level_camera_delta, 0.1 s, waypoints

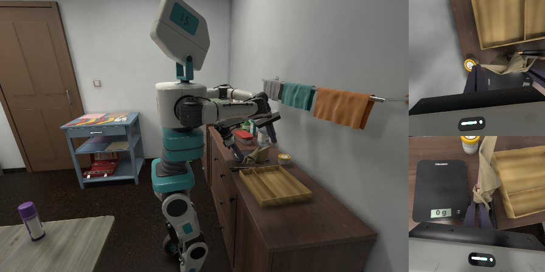R 222 541 1048, 53 84 -8, -15 0 -99, 10. L 386 409 1015, 39 92 7, -91 39 -11, 2. Base. Camera 588, -1 35 94, 100 2 0

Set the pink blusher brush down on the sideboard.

R493505501501498503490 L506494499499499497499 B500500500
